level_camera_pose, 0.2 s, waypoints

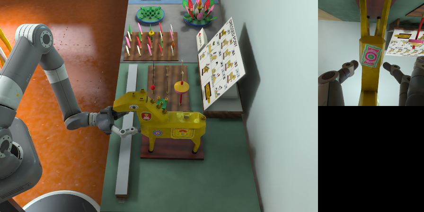R -107 1062 782, 100 0 -4, 4 1 100, 70, tips 0 -48 176, 30 122 159, 0 45 178, -30 121 160. Base. Camera 1266, -1 78 63, 100 1 0
R473765445600500496504501600070t500500500i500500500m500500500r500500500 B500500500

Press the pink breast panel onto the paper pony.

R475766445600500496504501600072i500503497m500502500r500505496
